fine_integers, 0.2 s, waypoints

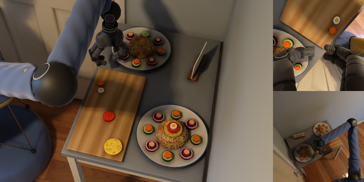R 543 -418 81, -6 3 -100, -96 28 7, 29, tips 0 -27 158, 15 25 160, -15 25 160. Base. Camera 54 -1270 1181, 36 48 -80, 81 -58 2
54347,-41827,8061,18621,-24934,-963,2919,0,-2684,15829,1517,2488,15995,-1517,2483,16014,0,0,0

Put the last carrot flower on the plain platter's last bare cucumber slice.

50520,-44068,7728,17404,-25568,-1279,2913,0,-2692,15833,1517,2416,15984,-1517,2493,16005,-3,-7,1
